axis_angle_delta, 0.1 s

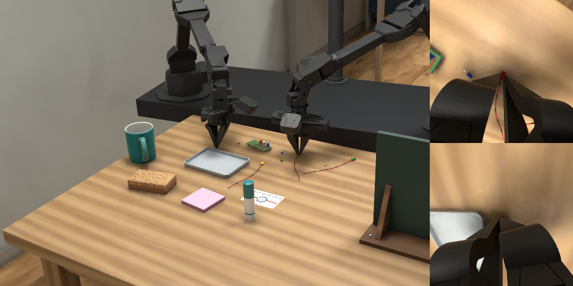R 454 -125 17, 18 1 -98, -98 -4 -18, 0. L 413 104 13, 0 -5 -100, -9 99 -5, 6. Camera 1861 679 791, -78 -45 -43, -47 88 -7

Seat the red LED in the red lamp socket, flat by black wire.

left position: 0.0 0.0 0.0; rotation: 0.48 -0.34 -0.81 0.1; gripper: 0.0
